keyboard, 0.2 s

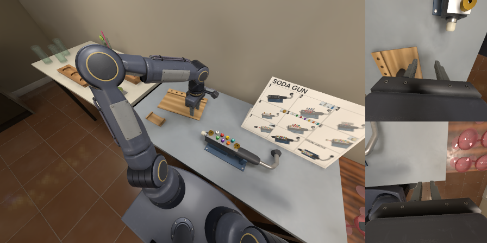R 513 437 -49, 0 100 0, 84 0 -54, 20. L 64 492 425, 3 100 -2, -57 1 -82, 45. Base. Head 33 54. Camera 620, 0 81 58, 100 0 0

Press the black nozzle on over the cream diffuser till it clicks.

L> a8 w47 i8 j12
